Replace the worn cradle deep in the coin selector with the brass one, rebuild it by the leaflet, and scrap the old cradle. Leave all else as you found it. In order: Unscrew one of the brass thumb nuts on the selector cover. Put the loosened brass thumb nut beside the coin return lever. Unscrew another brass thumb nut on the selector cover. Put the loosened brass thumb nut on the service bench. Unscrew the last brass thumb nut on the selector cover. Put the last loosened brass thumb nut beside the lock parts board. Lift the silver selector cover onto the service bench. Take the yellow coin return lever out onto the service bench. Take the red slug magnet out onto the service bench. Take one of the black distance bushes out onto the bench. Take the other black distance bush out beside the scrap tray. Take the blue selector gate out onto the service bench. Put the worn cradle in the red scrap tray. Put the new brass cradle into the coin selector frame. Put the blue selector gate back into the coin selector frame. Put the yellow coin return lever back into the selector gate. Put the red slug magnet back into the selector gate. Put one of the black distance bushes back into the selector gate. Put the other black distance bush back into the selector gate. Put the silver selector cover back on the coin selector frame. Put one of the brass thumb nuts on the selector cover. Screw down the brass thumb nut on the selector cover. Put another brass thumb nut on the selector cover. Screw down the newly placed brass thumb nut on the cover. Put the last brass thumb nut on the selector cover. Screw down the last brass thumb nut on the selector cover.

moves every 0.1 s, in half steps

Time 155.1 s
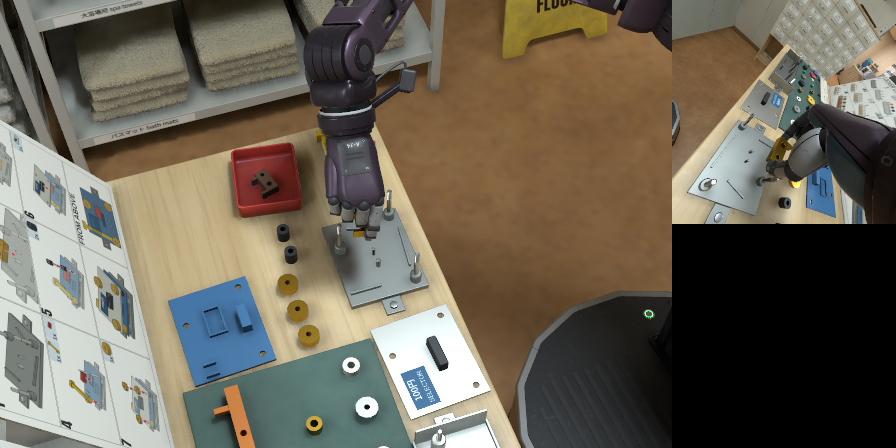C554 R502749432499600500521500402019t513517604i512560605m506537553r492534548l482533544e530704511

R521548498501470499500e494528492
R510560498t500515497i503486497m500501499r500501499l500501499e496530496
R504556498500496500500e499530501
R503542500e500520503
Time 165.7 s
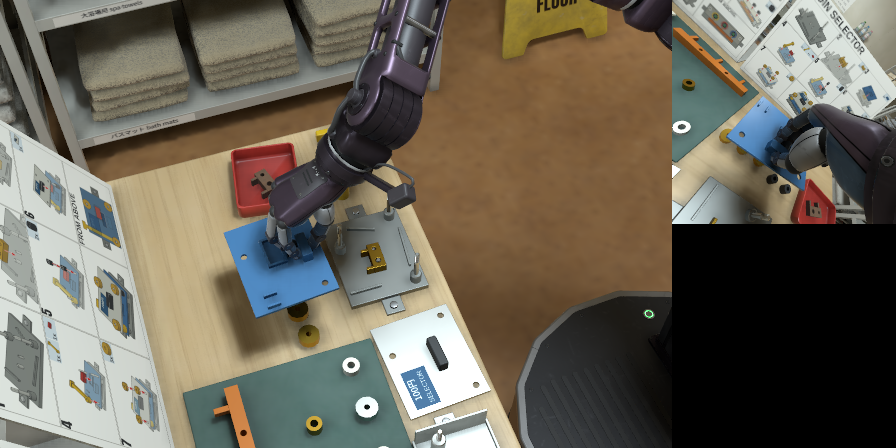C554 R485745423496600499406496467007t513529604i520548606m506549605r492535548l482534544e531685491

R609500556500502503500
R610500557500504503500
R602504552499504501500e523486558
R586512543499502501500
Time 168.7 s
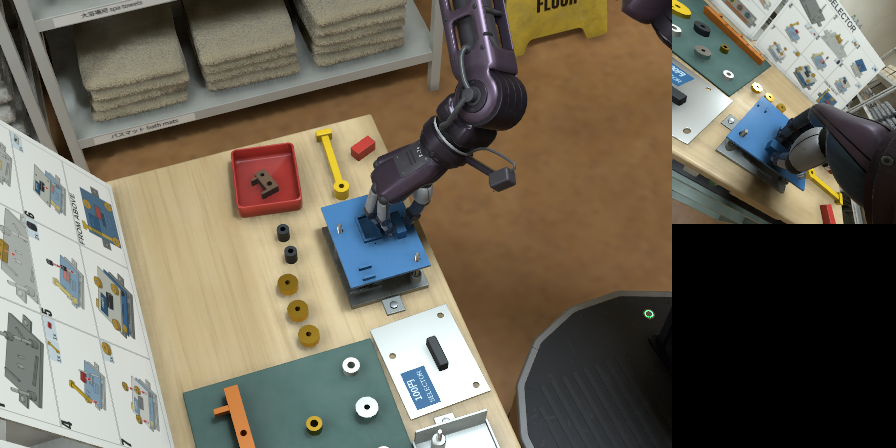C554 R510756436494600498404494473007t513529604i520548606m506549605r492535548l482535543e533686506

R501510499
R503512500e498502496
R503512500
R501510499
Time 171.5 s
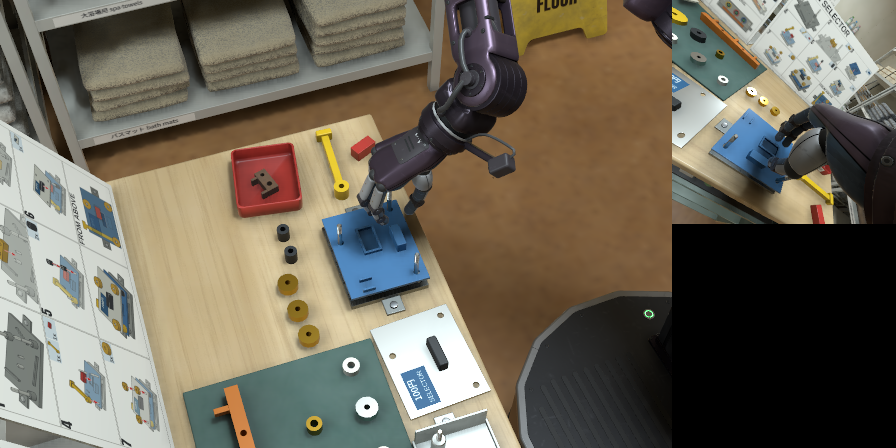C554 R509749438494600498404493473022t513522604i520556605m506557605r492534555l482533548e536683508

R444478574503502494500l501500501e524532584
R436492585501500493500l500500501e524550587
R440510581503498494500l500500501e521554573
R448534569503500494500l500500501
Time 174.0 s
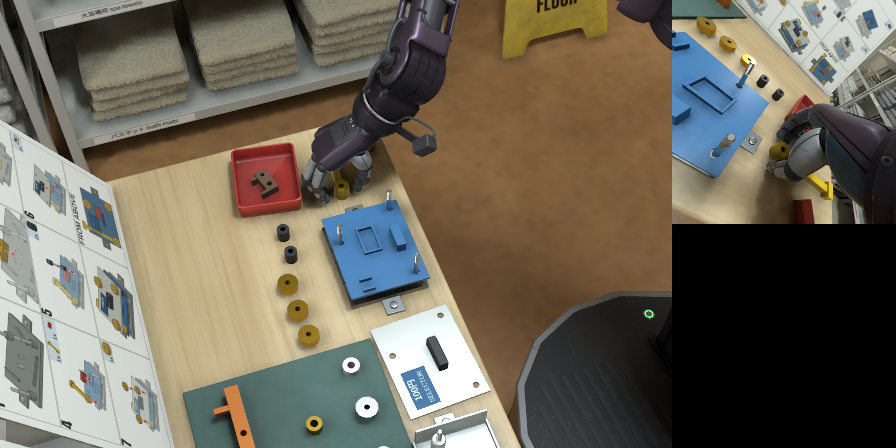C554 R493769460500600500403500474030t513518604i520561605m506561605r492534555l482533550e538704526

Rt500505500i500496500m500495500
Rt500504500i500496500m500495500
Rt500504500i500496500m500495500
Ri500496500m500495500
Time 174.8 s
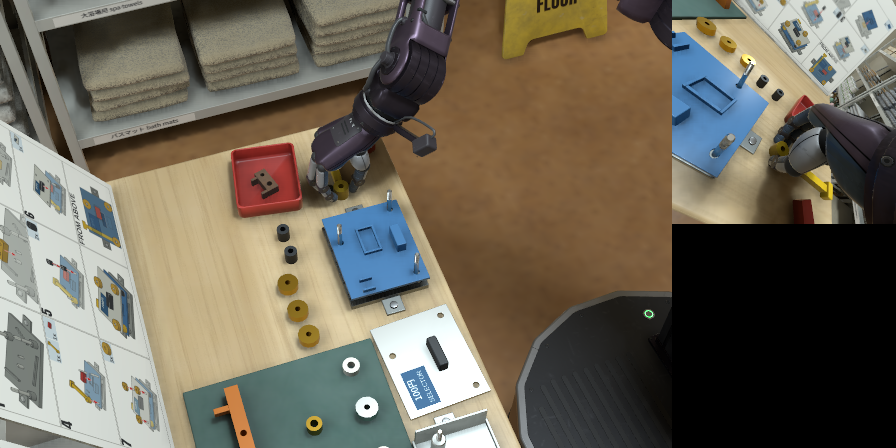C554 R493769460500600500403500474016t513523605i521551605m506552606r492534555l482533550e538704526

Rt500507499i499500500m500496499
Rt501513497i499498499m499494498r500500498l500500499
Rt501511497i499499499m499495499l501500498
Rt501511497i499496498m499494498r500500497
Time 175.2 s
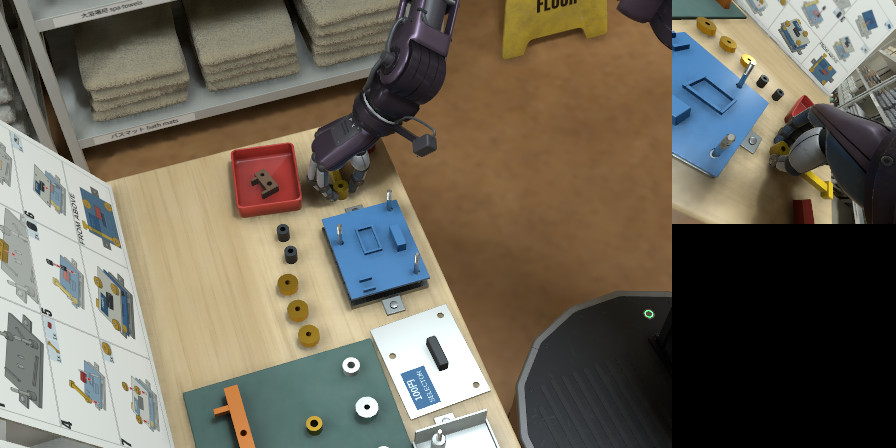C554 R493769460500600500403500474013t513525604i520551605m505551605r492534554l482533549e538704526

R501484499l501500498
R501458499t500510497r500500498l500500498
R504432498r500500498l500500498
R504414496500496500500r500500498l500500498
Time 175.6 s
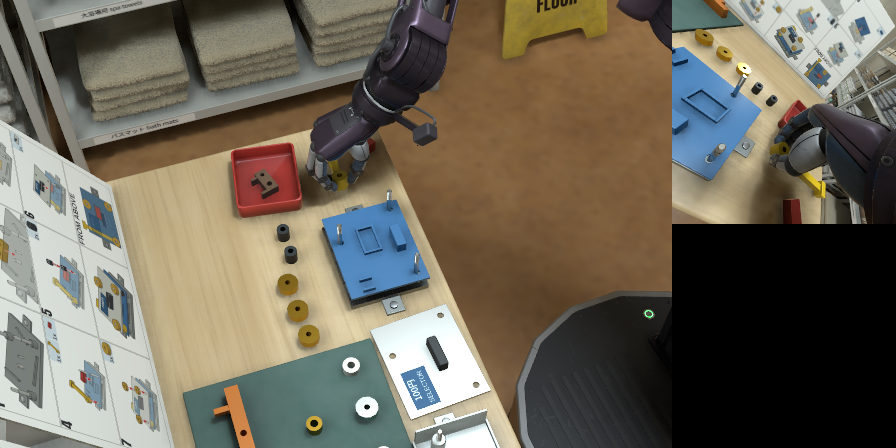C554 R493762460500600500403500474013t513526604i519551605m505551606r492534551l482533546e540701527

R511416485500484500500e515464508
R519432474500464500500m500493497r500500498l500501498e513472506
R526456462501450501500e507482501
R529478456500442500500e501494499
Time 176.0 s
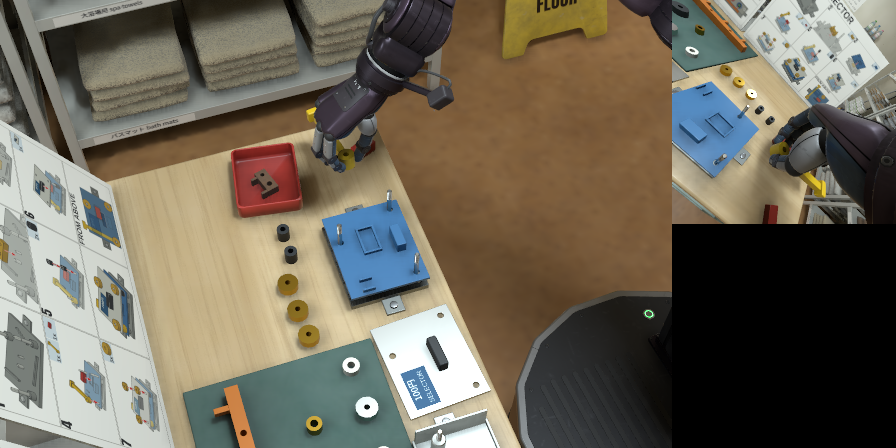C554 R496748455500600500411500455013t513526604i519551605m505551606r492534549l482534544e542696528

R532494453500440500500t500512496i500496499m500492496r500501498l500501499
R532500453500440500500t500514496i500495499m500491496
R533500454500440500500
R530500455500440500500r499501499
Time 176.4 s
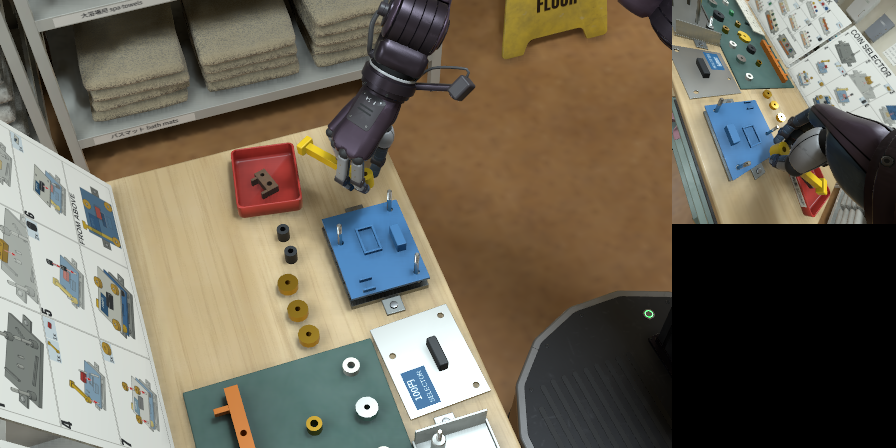C554 R502747446500600501436500423012t512526604i520550605m505551605r492535547l482535543e540696527

R530500455500438500500
R530500455500438500500
R533500454499440499500t500510497i499498499m500493497r500501500e480506471
R532500456500440500500t501511497i499497499m499492497
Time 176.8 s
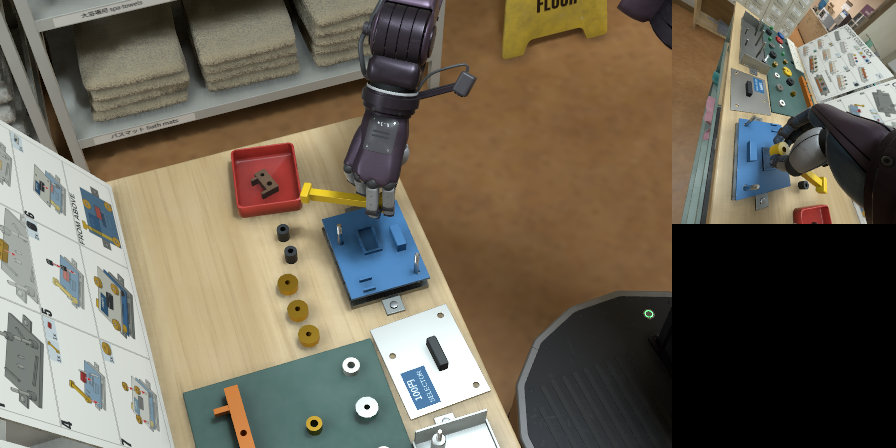C554 R508747437500600500474500404012t512526604i520550605m506551605r491536547l482535543e537697521

R532500456500440500500t501510497i499498499m499493497
R532500453500438500500i499497499m499492496
R529502456500442500500t501512497i499496499m500491496
R526506462499450501500t501514496i499495499
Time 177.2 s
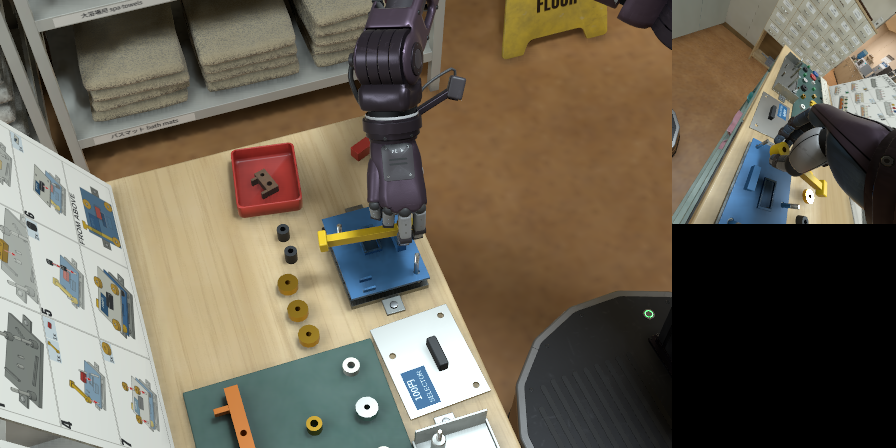C554 R514748429500600500514500401012t513526604i520551605m505551605r492536547l482535543e531700513

R521512473499464501500m500491496
R512518487500482500500
R504516496500494500500t500510497i500497499m500493497e497504492
R501510499
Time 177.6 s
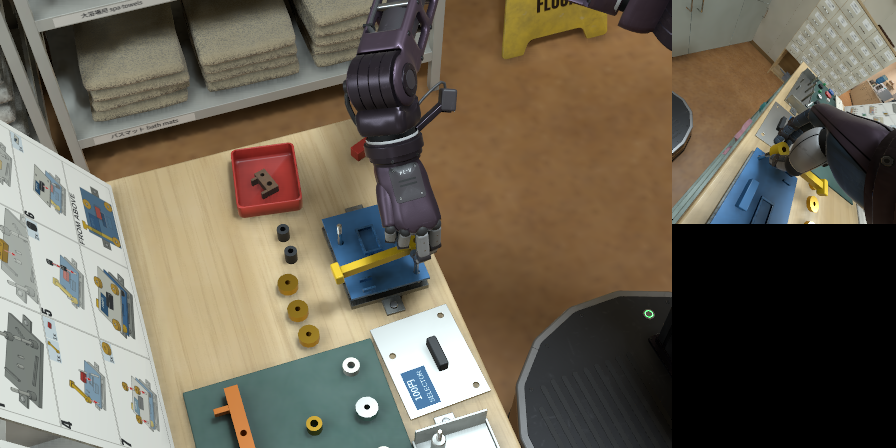C554 R516751425500600500531500405012t513526604i520550605m505551605r492536547l482535543e529703508

hold
hold
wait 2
R504500498499502501500
R507500498496504504500
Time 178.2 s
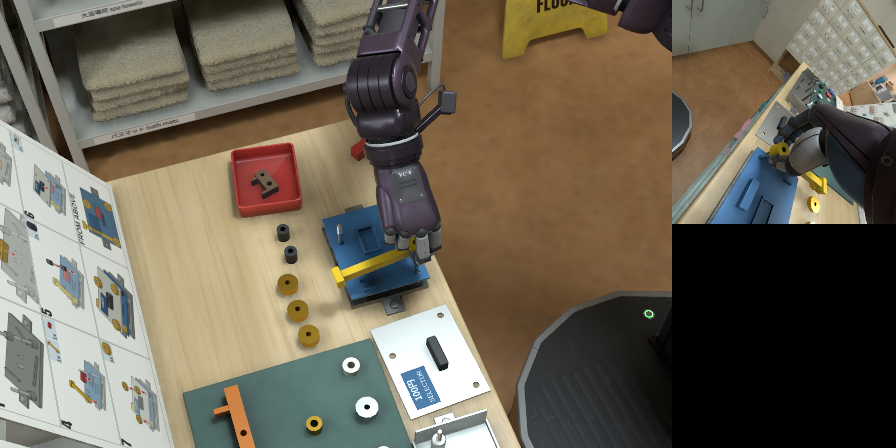C554 R516751425500600500531500405013t513525605i520550605m506551605r492536547l482535543e529703508

R507502498496506507500
R506504500495508509500
R504504498495508509500
R504504498495504506500
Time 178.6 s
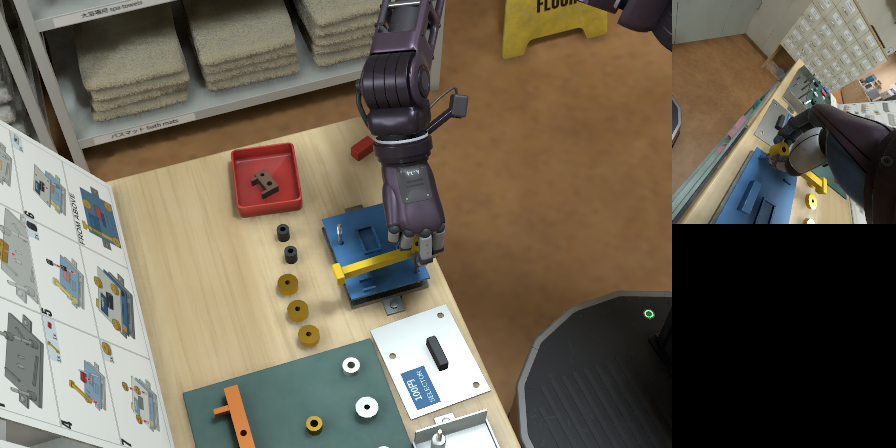C554 R517752425494600496526498403013t513525605i520550605m506551605r492536547l482535543e530702511

R504506498497502503500
R503510500
R503512500
R503512500
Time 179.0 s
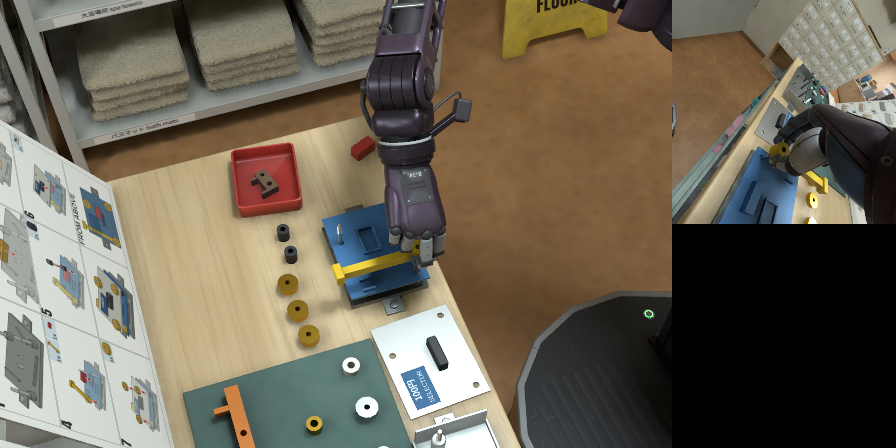C554 R517754425493600495525497403013t512525605i520550605m506551605r492536547l482535543e530703512

R501510499
R503510497
R503512497t501510497i499498499m499492496
R503512500
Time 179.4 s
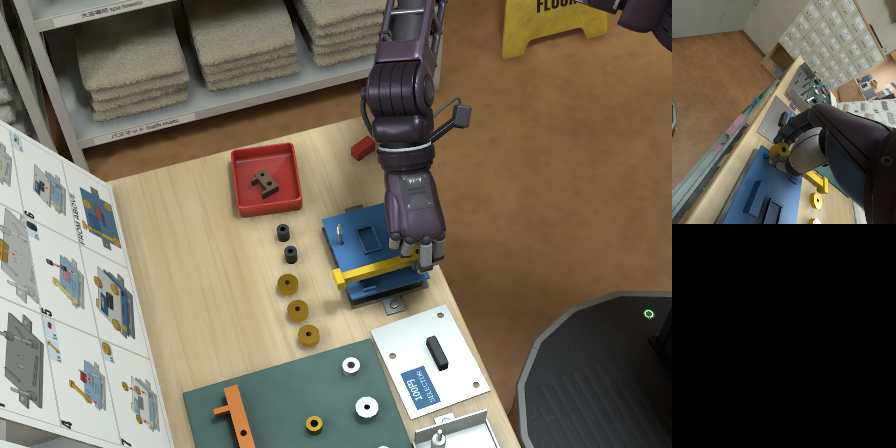C554 R517756425493600495525497403013t512525604i520550605m506551605r492536547l482535543e530704512

R503512500
R503512500
R501498499t501512497
Rm500492497
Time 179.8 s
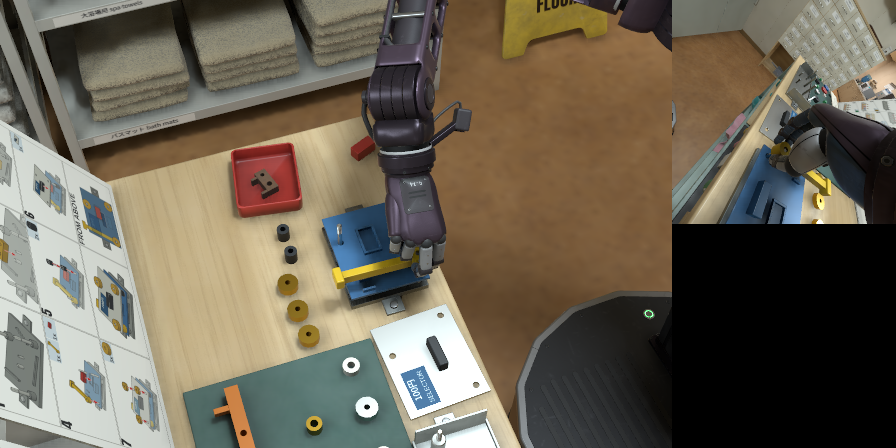C554 R517757425493600495525497403012t513525604i519550605m505550604r492536547l482535543e530705512

hold
Ri500497499
hold
hold
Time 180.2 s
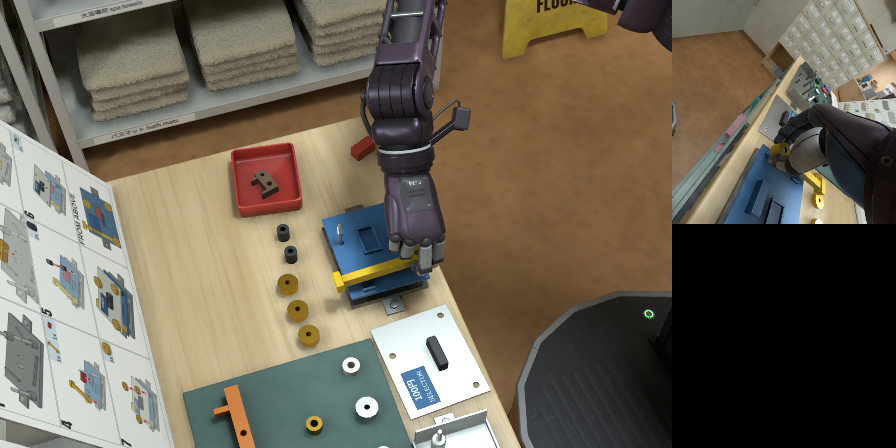C554 R517757425493600495525497403012t513525605i520550605m506551605r492536547l482535543e530705512

R503498500499500501500t499510497i500499500m499492497
R504498501497498503500
R504498501496498507500
R504498501496496507500i500498499
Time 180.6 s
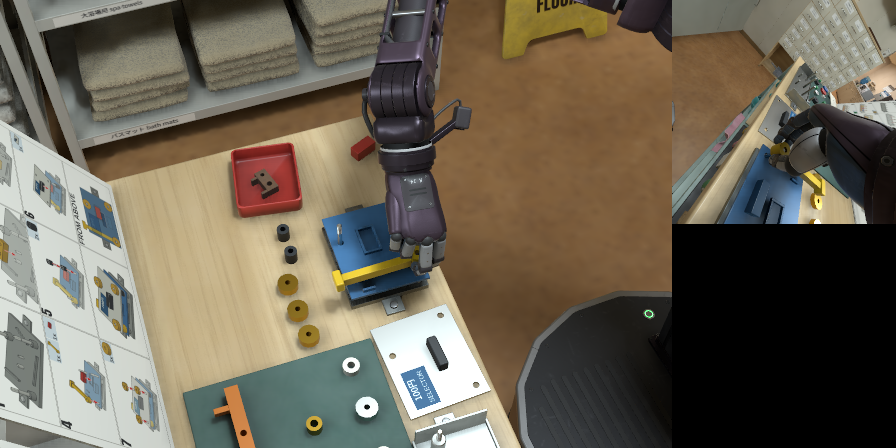C554 R517757425491599493526496403013t513525604i520551605m505551605r492536547l482535543e530705513

R504498501497496506500
R503502500497498503500
R503508500
R503510500
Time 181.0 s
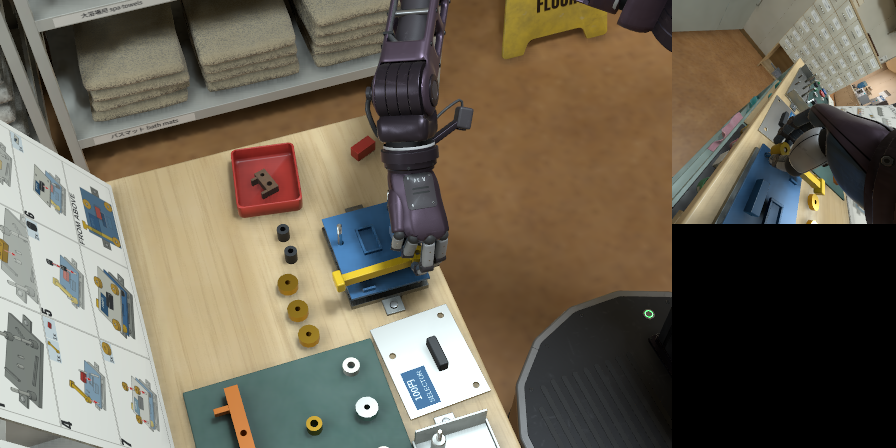C554 R517757425488599491527495404012t513526604i520550604m505551605r492536547l482535543e531706514

R503512500
R501500499500500500500t500512497i499498500m500491496
Rt500513496i499497499m500490495
hold
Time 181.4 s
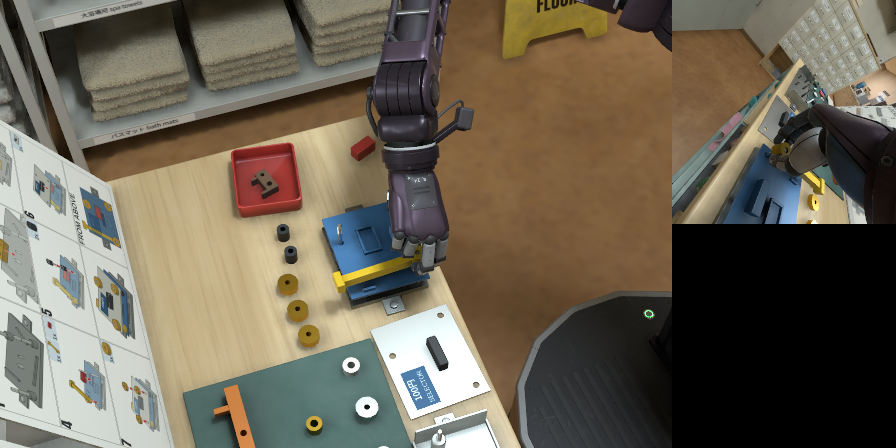C554 R517757425488599491527494404012t513526604i520550605m505551605r492536547l482535543e531706514

hold
hold
hold
R503498500i500498500m499491496
R503498503503502503500t500510497i500499500m500492496
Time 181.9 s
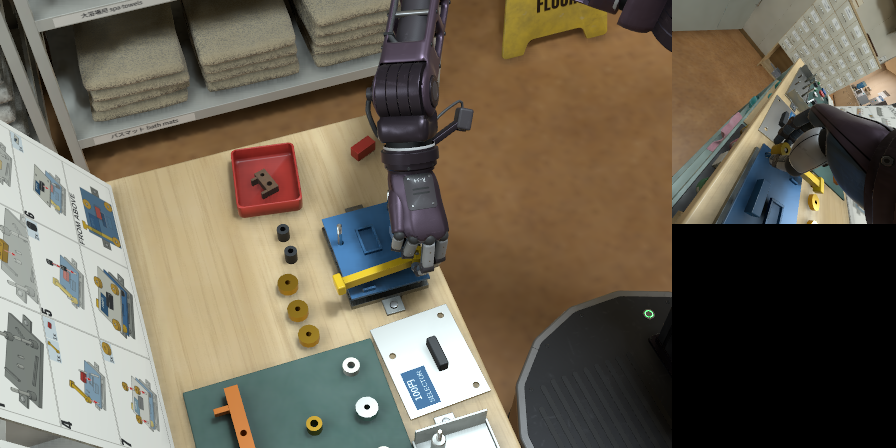C554 R517757425488599491527494404012t513526604i520550604m505551605r492536547l482535543e531706514

R504496504503504503500m500492496
R504500501t500509498
Rt500510497i499498499m499490495
R504502501t501511497i499497499m499489495
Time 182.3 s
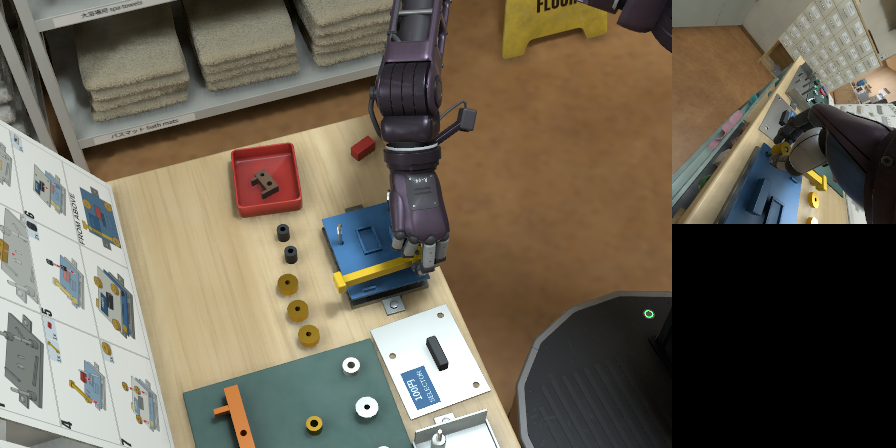C554 R517757425487599492526496403012t512526604i520550605m505552605r492536547l482535543e531705514

R504502501501500501500t501513496i499496499m499488495
hold
hold
R504500501
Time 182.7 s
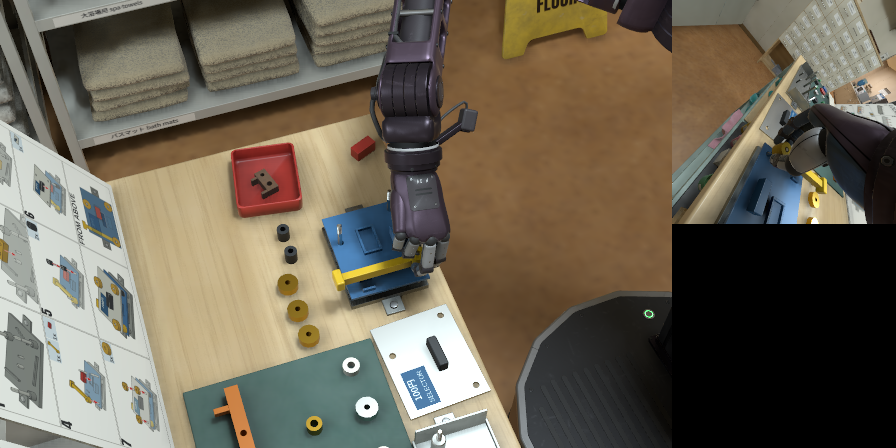C554 R517758426486599493526496403011t512527604i520550605m504552605r492536547l482535543e531705514

hold
R503500503
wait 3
R500502503
hold
R501502501
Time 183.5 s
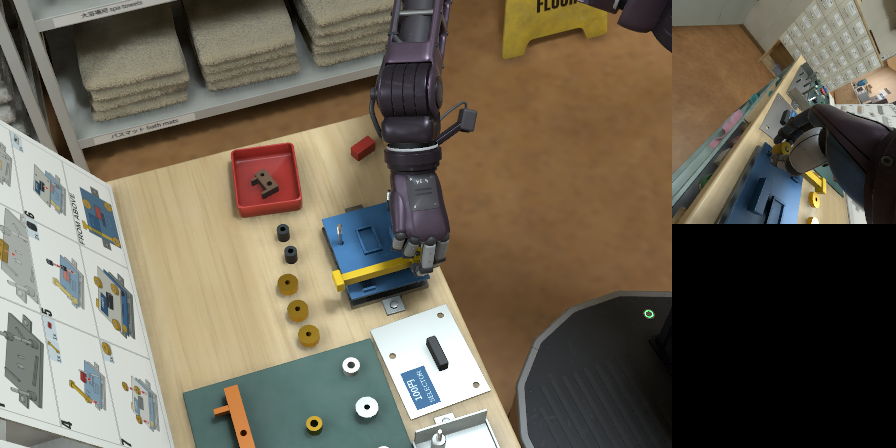C554 R517758426486599493526496403011t512527604i520550605m504552605r492536547l482535543e531705514

hold
hold
R504500501
hold
hold
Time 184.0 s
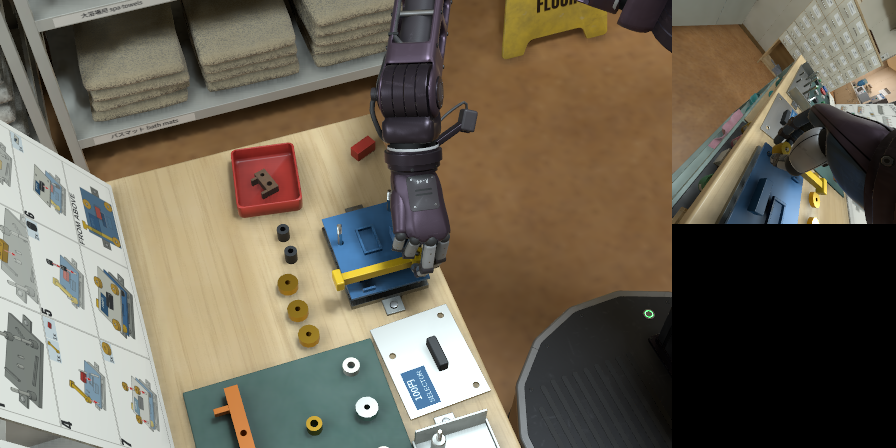C554 R517758426486599493526496403011t512527604i520550605m504552605r492536547l482535543e531705514

hold
R503504503
R503506503
R501510501
R501510501
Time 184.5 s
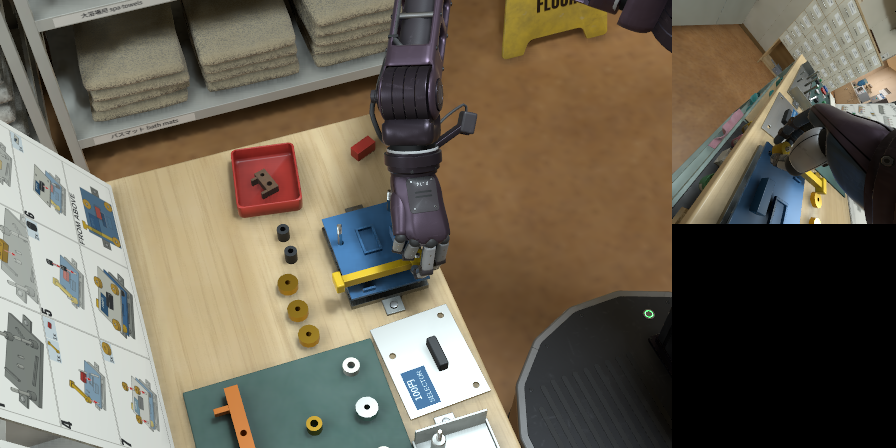C554 R517759426486599493526496403011t512527604i520550605m504552605r492536547l482535543e531706514

Rt500511497m500487494
hold
hold
hold
R503502503499500499500
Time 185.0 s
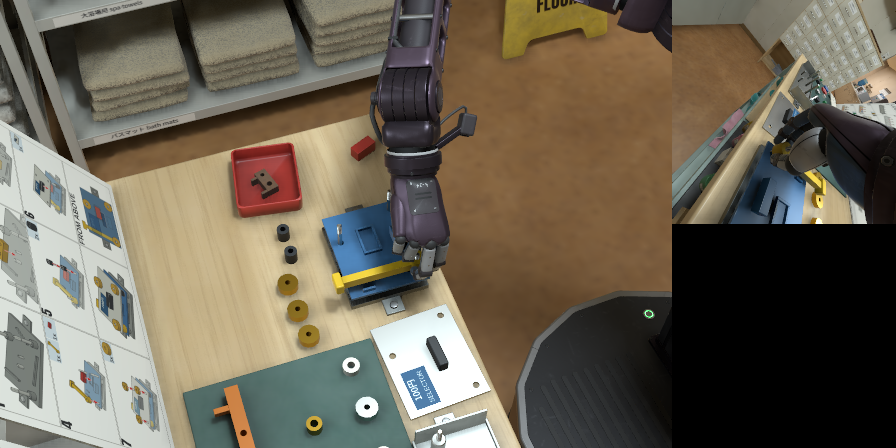C554 R517760426486599493526496403011t512527604i520550605m504552605r492536547l482535543e531706514

R503504506497498497500
R503506506496498496500
R502506504497498497500
R502508504
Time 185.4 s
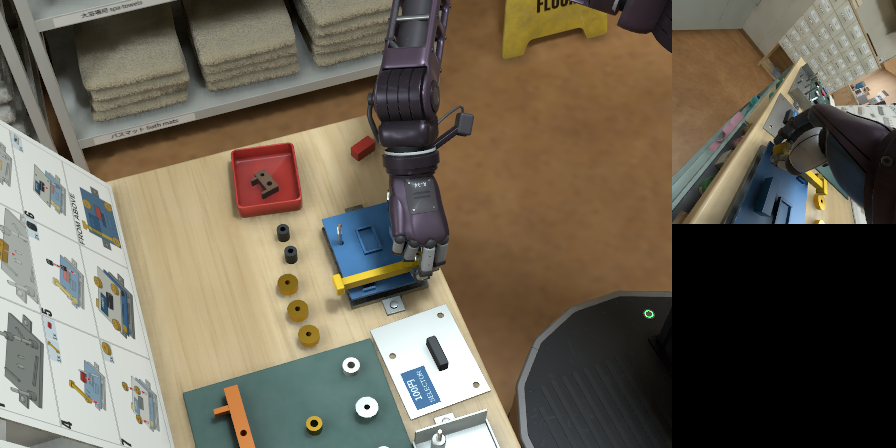C554 R517760426488599490527493404011t511528604i520550605m503552605r492536547l482535543e531708515

R503510503
R503512503
R503512503
hold
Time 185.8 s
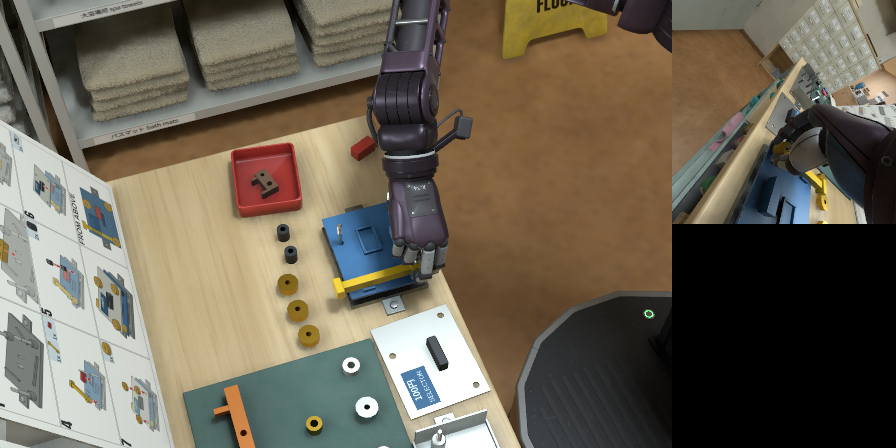C554 R517762426488599490527493404011t511528604i520550605m503552606r492536547l482535543e531709515

Rt501510497i499496498m501488494
hold
hold
R501498499500500500500
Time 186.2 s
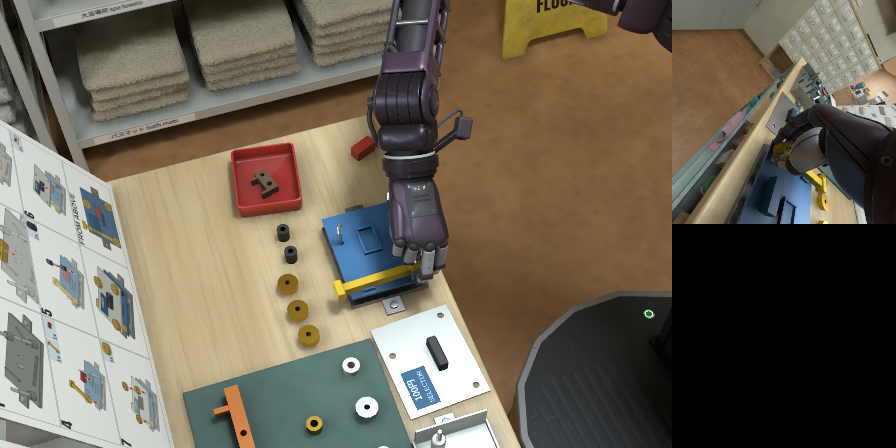C554 R517762426488599490527493404011t511528604i520550604m504553605r492536547l482535543e531709515

hold
R503500500i499496499m501486493
hold
R503498500m500488494
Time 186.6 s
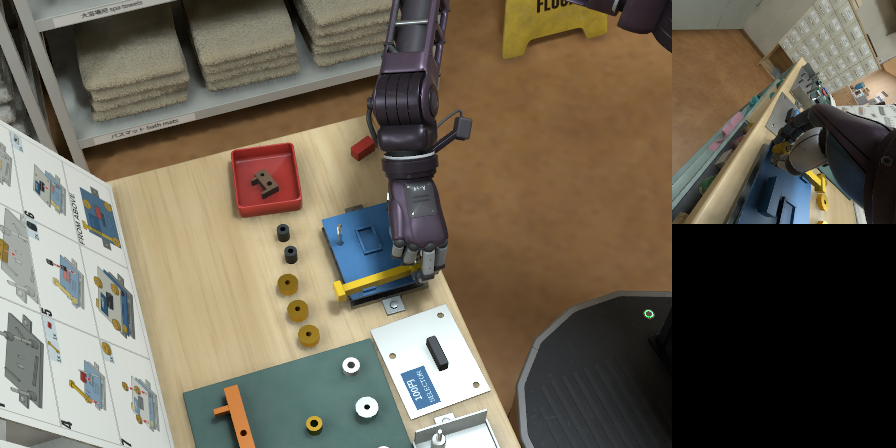C554 R517762426488599490527493404011t512527604i520550605m506553605r492536547l482535543e531709515

hold
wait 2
Rm499487494
R503500500t501505498i500498499m500493497
Rt501500500i500501500m501500500
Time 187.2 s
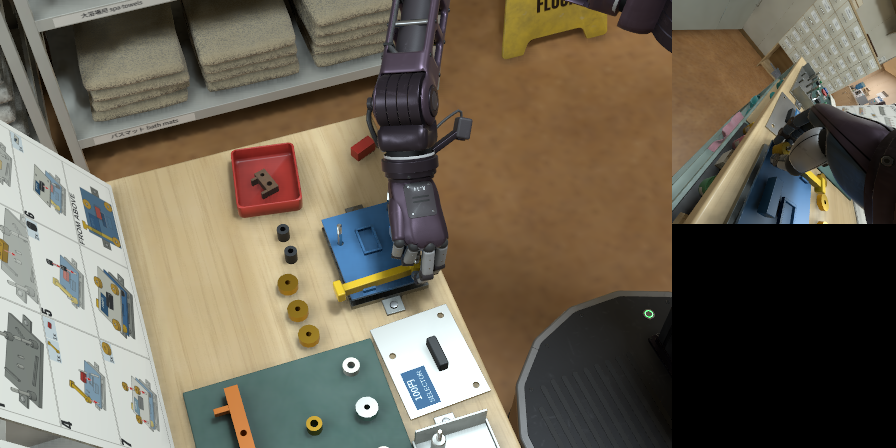C554 R517762426488599490527493404012t512527604i520550604m505553605r492536547l482535543e531709514

Rt500498500i500502500m501502500
Rt500496500i500504500m500504500
Rt500490500i500509500m500509499r500500501l500500501
Rt501489500i500509500m500509499r500500503l500499503
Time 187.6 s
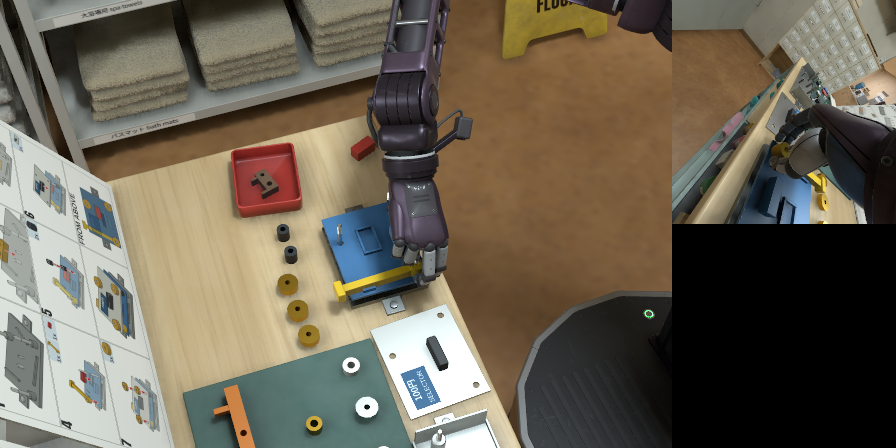C554 R517762426488599490527493404020t512523604i520555605m505558605r492536547l482535543e531709514

Rt501490500i500506501m500505500r500499504
Rt501493500m500500501r500498505l500499504
R503490500i500501500r500500503
R503470503m500499500r500500502l500500502
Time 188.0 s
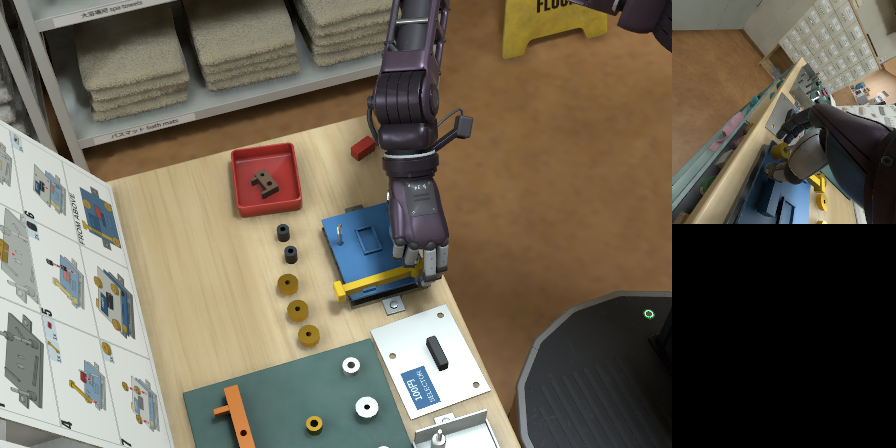C554 R517761426488599490527493404035t513513604i520561605m505562606r492535553l482534548e531709515

R503452503t500501501r500500502l500500501
R501446501t500503500l500500501
R501452499t500504500
R501468499r500499501l501500501
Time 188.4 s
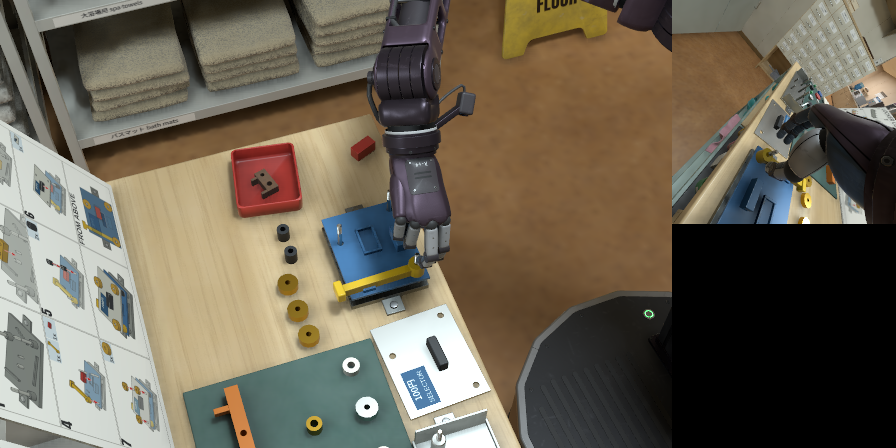C554 R517752427488599490527493404033t513515604i520561605m505562605r492535555l481534549e532705516

R501484499
R501494499
Rl500499501
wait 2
Rt500499501i500502501m500499500
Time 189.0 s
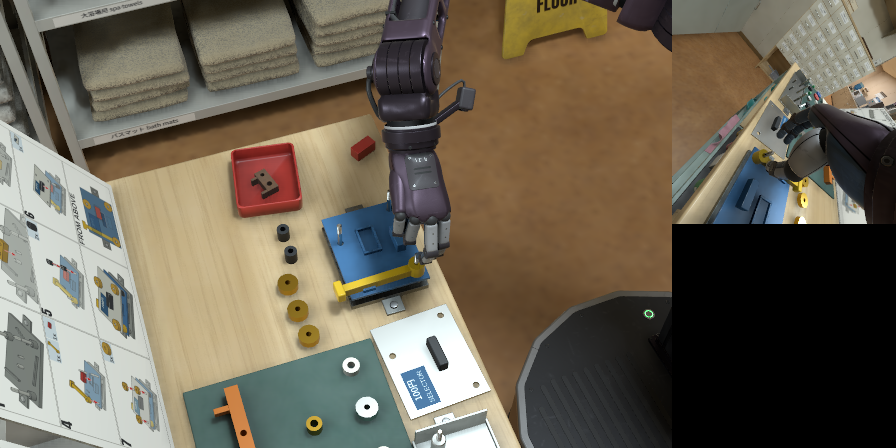C554 R517750426488599490527493404032t513517604i520561605m505562605r492534555l482533550e532705516

Rt500494501i499508502m499493497
Rt500484501i496518501m499482483
Rt500478499i495522498m500477467
Rt500479498i494518497m500484464
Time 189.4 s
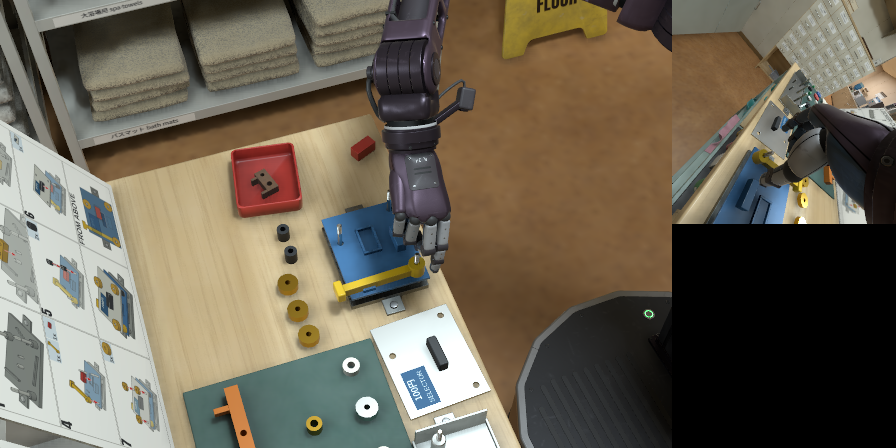C554 R517750426488599490527493404050t513498605i516582606m504539579r492534555l482533550e532705516

hold
Rm501498492
Rm500500497
hold
R499494510501508499500t500516501i500489501
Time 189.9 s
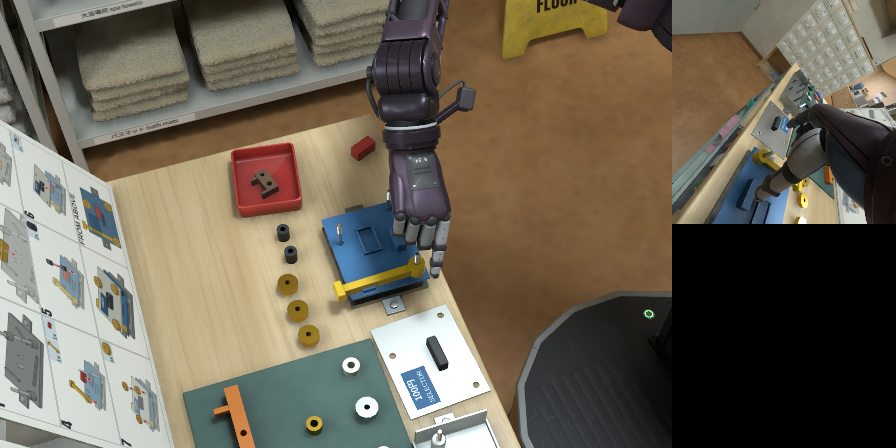C554 R517750426488599490527493404060t513489603i513589604m505536563r492534555l482533550e532705516

R493484529501520499500m500500499
R483482555501536496500t500514500i500487500e531486552
R475488575501548493500t500510500i500488500e541486565
R470494589501556490500t500505500i500493500l500500499
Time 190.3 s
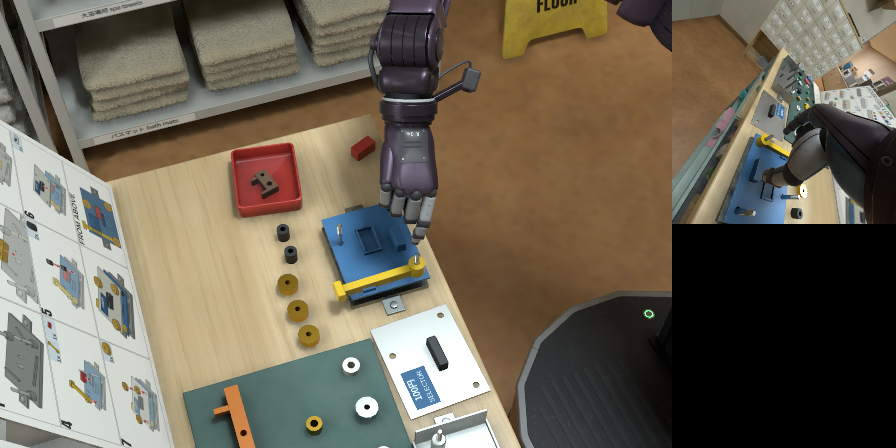C554 R514748436489599493506493400035t513507604i513573605m505536562r492534555l482533550e537702524

R469498594502560491500t500504500i500495500
R468498595502560491500t500505500i500496500
R469498594502558491500t500511499i500491500m500500498r500500498l501501499
R469500594504560490500t500501500i500497500m501500500r500501500l501500500
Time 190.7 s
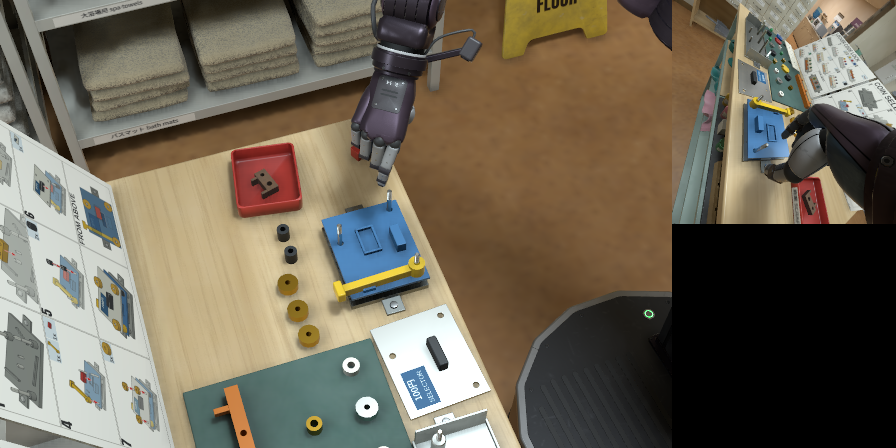C554 R508748455494600497465495406024t513515604i513565605m505536562r492534555l482533549e548705538

R468500592502560491500t500497500i500502500m500500501r500500501l500500501
R469510588502556491500m500500501r500500501
R473530578504548493500
R480550558503536494500
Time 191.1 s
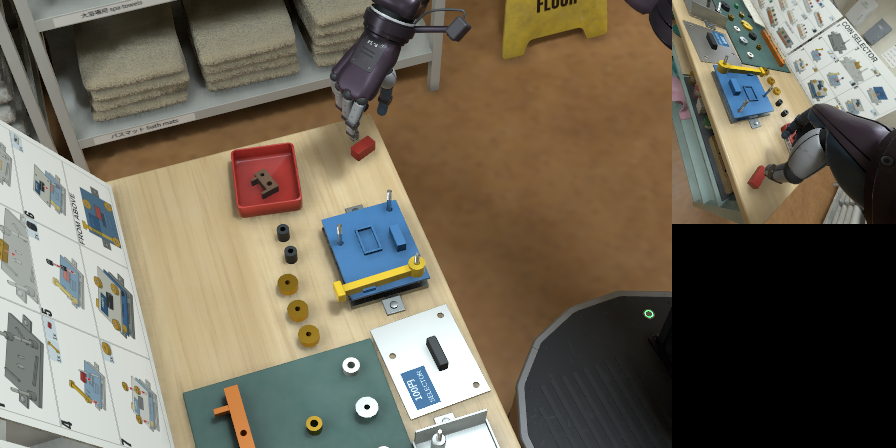C554 R502750473500600499432499426027t513512604i513567605m505536562r492534555l482533550e556709545

R489562530503520497500
R496556510
R501540501501502501500
R501520499
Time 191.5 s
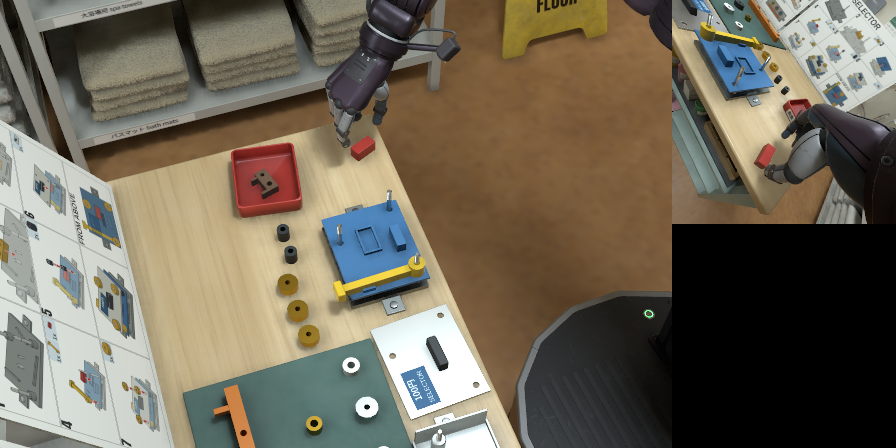C554 R500761478501600500426501433027t513512604i513567605m505536562r492534555l482533550e557712546

hold
hold
hold
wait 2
R503516497500502500500
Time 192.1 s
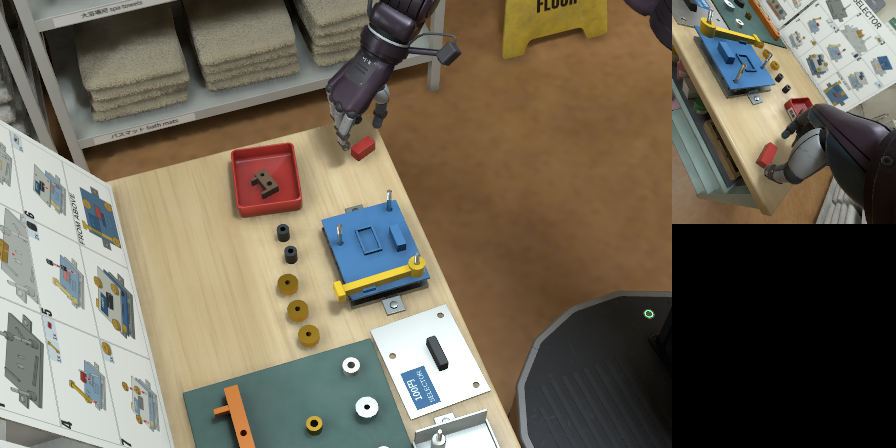C554 R500762478501600500426501433027t513512604i513567605m505536562r492534555l482533550e557712546

R503532497
R503534497
R501520499
R501508499
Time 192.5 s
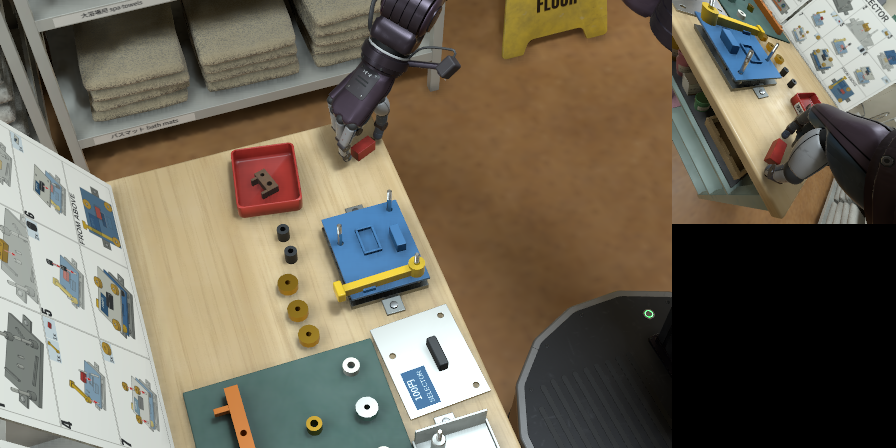C554 R500767477501600500425501434027t513512604i513567605m505536562r492534555l482533550e557713546

hold
R501500499
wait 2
Rt500506500i500495500
hold
Ri500495500
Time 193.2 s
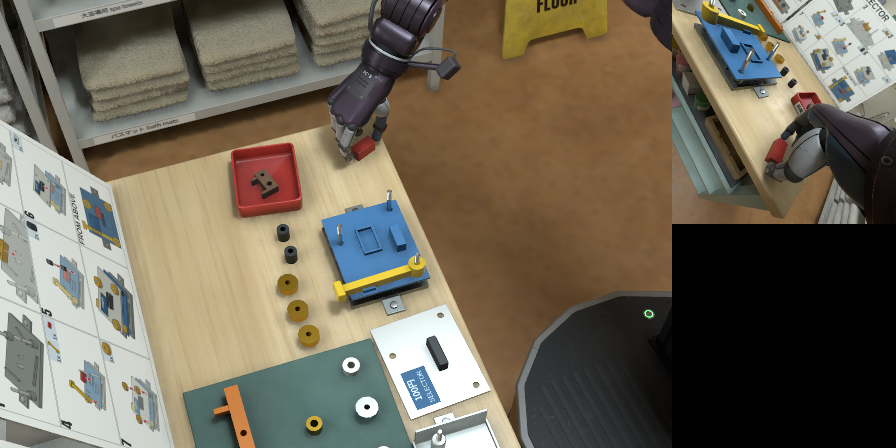C554 R500768477501600500425501434022t513516604i513564605m505536562r492534555l482533550e557713546

Rt500504500i500495500
Rt500504500
Ri500495500
Ri500497499
Rt501507498i501492498m500500498r500500498l501500498
